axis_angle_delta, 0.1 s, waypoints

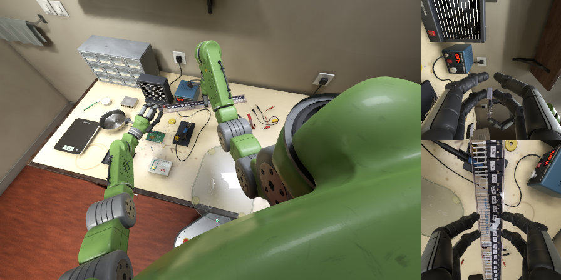R 574 -325 219, 0 0 -100, 93 -37 0, 37, tips 18 -27 146, 18 26 145, -18 26 146, -18 -27 146. L 681 -98 215, 55 -84 0, 0 0 100, 7, tips 18 12 146, 18 -11 146, -18 -13 146, -18 12 146. Head -32 60. Camera 92 -36 842, 42 -26 -87, -52 -85 0

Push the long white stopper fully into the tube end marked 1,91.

right position: 0.0 -0.1 0.1; rotation: 0.75 -0.64 0.16 0.1; gripper: 2.2; thumb: 0.0 3.7 -1.9; index: 0.0 -4.9 -3.2; middle: 0.0 -5.0 -3.2; ring: 0.0 4.9 -2.8
left position: 0.1 0.1 0.1; gripper: 1.8; thumb: 0.0 0.5 0.0; index: 0.0 -0.5 0.0; middle: 0.0 -0.5 0.1; ring: 0.0 0.6 0.1
head: -1.0 0.1
